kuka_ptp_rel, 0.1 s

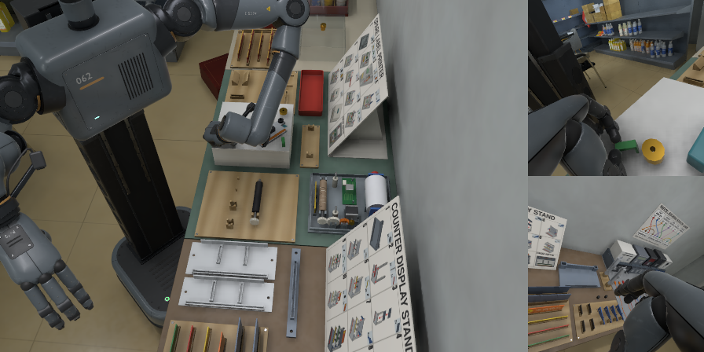R joints 34 71 0 122 69 -98 39, 538 -319 476, 0 0 -100, 100 0 0, 96, tips 17 -13 122, 29 106 123, 6 107 125, -18 107 121. L joints 42 78 -90 124 -92 78 80, 151 256 89, -10 34 -93, 94 35 2, 1, tips 17 -33 107, 25 -55 109, 6 -45 63, -14 -42 57. Torso joints 735. Base. Camera 1017 -272 1125, -50 39 -77, 65 76 -5

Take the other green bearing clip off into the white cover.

R: PTP_REL {A1 -0.12, A2 0.01, A3 0.10, A4 -0.01, A5 0.01, A6 0.03, A7 -0.06}
L: PTP_REL {A1 0.04, A2 0.02, A3 0.03, A4 0.08, A5 0.03, A6 0.06, A7 0.08}
L: GRIP(3.8)
L: SET_thumb({thumb_x -0.2, thumb_y 1.8, thumb_z 0.1})
L: SET_index({index_x 0.0, index_y -2.2, index_z 0.3})
